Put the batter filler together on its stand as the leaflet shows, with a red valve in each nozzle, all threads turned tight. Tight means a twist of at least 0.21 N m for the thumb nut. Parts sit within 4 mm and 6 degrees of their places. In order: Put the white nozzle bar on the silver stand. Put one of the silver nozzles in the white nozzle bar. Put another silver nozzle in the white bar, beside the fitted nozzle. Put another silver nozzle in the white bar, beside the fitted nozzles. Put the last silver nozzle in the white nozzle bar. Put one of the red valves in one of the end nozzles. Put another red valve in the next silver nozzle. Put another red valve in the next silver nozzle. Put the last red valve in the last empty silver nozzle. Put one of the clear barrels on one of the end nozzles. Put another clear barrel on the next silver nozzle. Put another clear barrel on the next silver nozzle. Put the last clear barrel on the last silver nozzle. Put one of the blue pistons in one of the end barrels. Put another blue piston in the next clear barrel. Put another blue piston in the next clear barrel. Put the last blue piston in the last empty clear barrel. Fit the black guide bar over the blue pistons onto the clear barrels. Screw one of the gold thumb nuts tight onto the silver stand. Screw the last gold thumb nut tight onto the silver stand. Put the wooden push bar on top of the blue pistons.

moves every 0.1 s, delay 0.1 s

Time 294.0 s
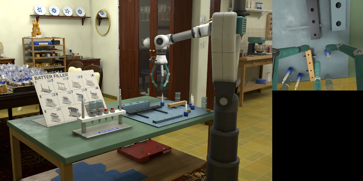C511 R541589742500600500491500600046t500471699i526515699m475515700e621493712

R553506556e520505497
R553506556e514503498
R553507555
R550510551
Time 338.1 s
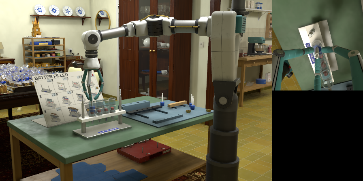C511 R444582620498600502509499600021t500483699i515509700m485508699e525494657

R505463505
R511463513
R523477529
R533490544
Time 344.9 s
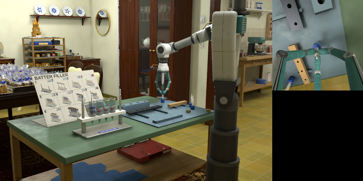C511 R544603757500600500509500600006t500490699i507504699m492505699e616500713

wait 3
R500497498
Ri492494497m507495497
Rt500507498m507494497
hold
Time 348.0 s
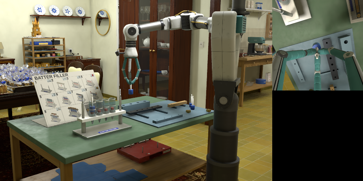C511 R489573680499600501509499600005t500490699i506503699m492505699e576485705

R458479438
R459479438
R459479438i492493496
R459479438
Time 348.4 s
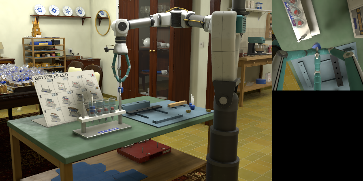C511 R476566661499600501509499600005t500490699i506503699m492505699e560482696

R459480438500500501500
R459479438e454493454
R459479439e455493450
R460482441e459494449
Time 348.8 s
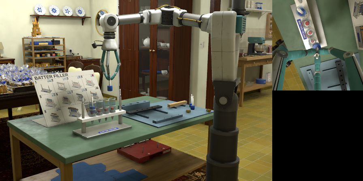C511 R462560642499600501509499600005t500490699i507503699m492504699e544480683

R468499452
R478517466
R489529481m508493497
R496530492
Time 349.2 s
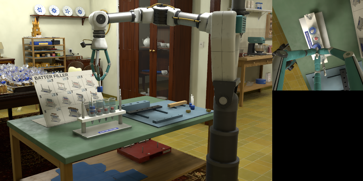C511 R452561628499600501509499600005t500490699i507503699m492504699e533479669

R500522497
hold
hold
hold
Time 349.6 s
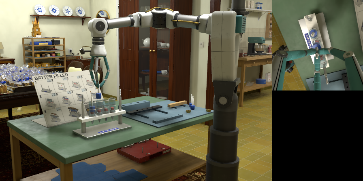C511 R452568627498600501509499600005t500490699i506503699m491504699e531483668

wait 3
R500499498501500500500
R500499499
hold
hold
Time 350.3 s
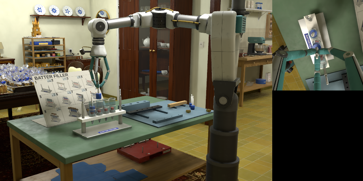C511 R452568627498600501509499600005t500489699i506503699m491504699e531484667

hold
R501501498
R502502498501500499500
R502504498
R501506498
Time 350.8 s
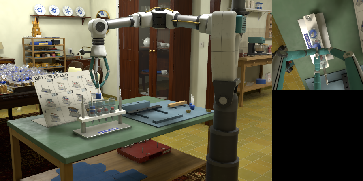C511 R452568627498600502509498600005t500489699i506503699m491504699e531484667

R501508498
R501511498
R501517498
R501522498
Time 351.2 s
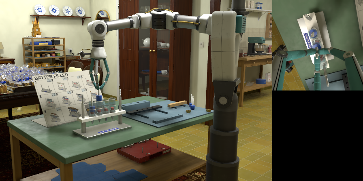C511 R452571627499600502509498600005t500489699i506503699m491504699e531485667

R501526499
R500525499
R500520499
R501515499
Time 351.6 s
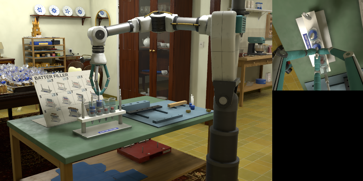C511 R452578627499600502509498600005t500489699i506503699m491504699e530489666

R501509499
hold
hold
hold
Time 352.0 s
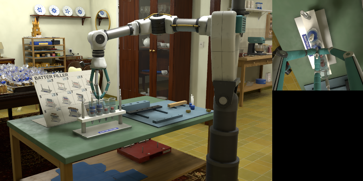C511 R452583627499600502509498600005t500489699i506503699m491504699e530491666

hold
Rt500504499i496496498m505497498
Rt500501500i500500501m500500501
Rt500499500i501501500m499500500
Rt500498500i501501500m498501500
Ri502501499m498501499
Rt500497500i502501500m498501500
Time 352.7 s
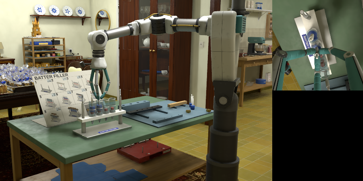C511 R452583627499600502509498600009t500487699i508504700m490505699e530491666

Rt500495500i507504500m496503500
Rt500497500m496503500
hold
hold
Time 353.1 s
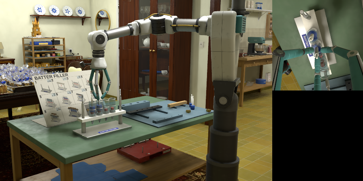C511 R452583627499600502509498600020t500483699i514508700m486508699e530491666

R500491498
R500478498t500499500
R502464499
R504455501
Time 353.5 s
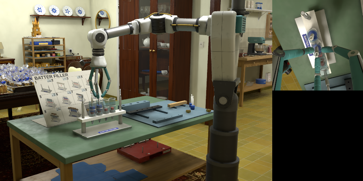C511 R452580627499600502509498600022t500483699i515508700m485508699e530490666

R513457507
R524467516
R538482527500500499500
R549494536e539489546
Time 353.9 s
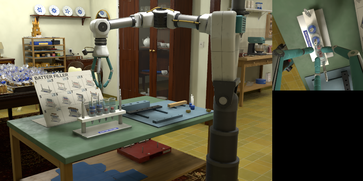C511 R456567630499600503509498600022t500482699i515508700m485508699e533483670

R556503541
R559507543
R561510543
R561510543
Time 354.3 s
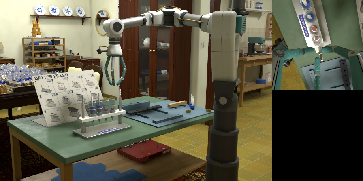C511 R473568643499600502509498600022t500482699i515508700m485508699e547480685

R560510544
R561510543
R560510544e563505534
R561510543499500499500
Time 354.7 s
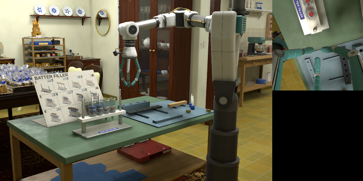C511 R492572658499600502509498600022t500482699i515508700m485508699e565482699

R560509543
R561510543
R560510543
R560510543
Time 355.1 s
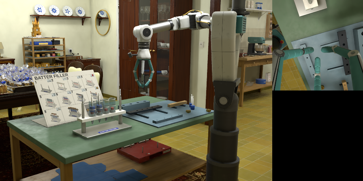C511 R511575672499600501509499600022t500482699i515508700m485508699e587484709

R560509543e573512509
R560509544e575512505
R560509543
R560510543
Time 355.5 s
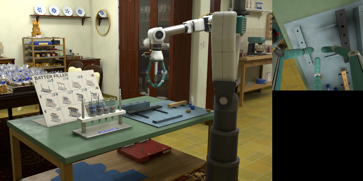C511 R530578686499600501509499600022t500482699i515508700m485508699e610488713

R561511543500500499500
R561510544
R561510544
R560509544
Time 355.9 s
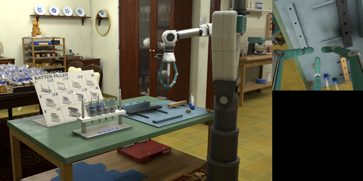C511 R549582700499600501509499600022t500482699i515508700m485508699e633493711

R560510544
R560509544e556519474
R560510543500500499500
R560510543
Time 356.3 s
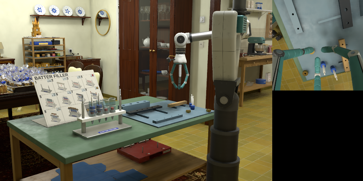C511 R568586715499600501509499600022t500482699i515508700m485508699e653498704

R558512541
R553516538e531510479
R542521529e521507485
R526525517e510507492
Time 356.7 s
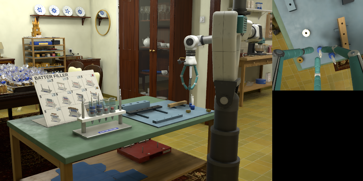C511 R585590728500600500509500600022t500482699i515508700m485508699e666503696

R512522507e502504498
R503514502e498502501
Re499500501
hold
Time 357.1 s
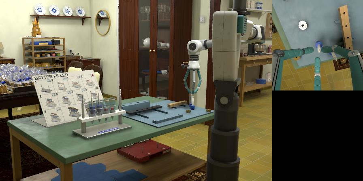C511 R590597731500600500509500600022t500482699i515508700m485508699e669505694

hold
hold
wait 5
R502506501
R504513504
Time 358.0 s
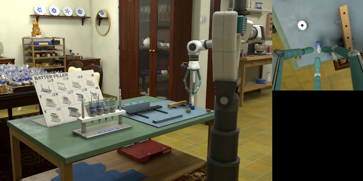C511 R590597731500600500509500600022t500482699i515508700m485508699e669504694

R504520504
R503523503
R501524501
R501523499
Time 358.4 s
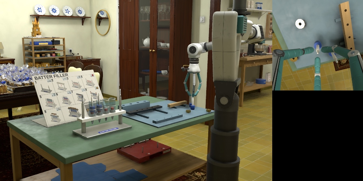C511 R591602733500600500509500600022t500482699i515508700m485508699e668504695

R500516499
hold
hold
Rt500502500i497499500m502499500
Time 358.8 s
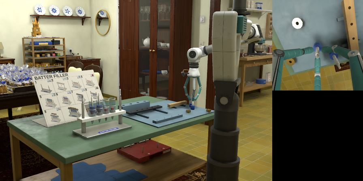C511 R591609733500600500509500600022t500482699i515508700m485508699e666503696

Rt500504500i495498500m504498500
hold
Rt500504500i495497500m504498500
Rt500504500i496497500m504498500
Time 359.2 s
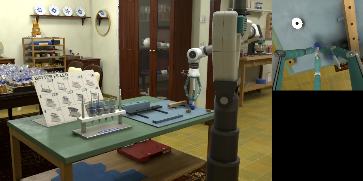C511 R591609733500600500509500600014t500486699i511507700m488507699e666503697

Rt500504500i496497500m504498500
Rt500504500i495497500m504498500
Rt500502499i496498498m503498499
Rt500505498i491495496m508495497
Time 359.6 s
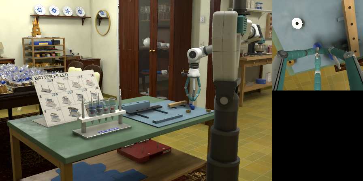C511 R591609733500600500509500600007t500490700i508504700m491505700e666503696

Rt500507497i489494495m511494495
hold
R500496498i490495496
R500492498
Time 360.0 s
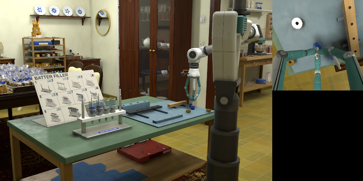C511 R591609733500600500509500600005t500490699i507504699m492505699e666503696

R500484498m509494496
R501478498
R501480498
hold
